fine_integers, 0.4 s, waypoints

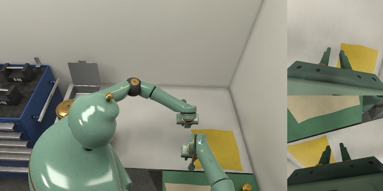R 492 -78 113, 10 14 -99, -81 59 1, 30. L 611 95 106, 28 21 -94, 80 -59 10, 29. Base. Camera 34 -399 1131, 35 58 -74, 85 -52 -1
49164,-7848,11266,-13531,26648,1266,2983,61063,9530,10636,-26949,-13885,-5391,2914,0,0,0

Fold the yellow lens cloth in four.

49155,-7925,11219,-13570,26523,1414,2983,61139,9553,10617,-26948,-13883,-5394,2914,1872,-618,-28
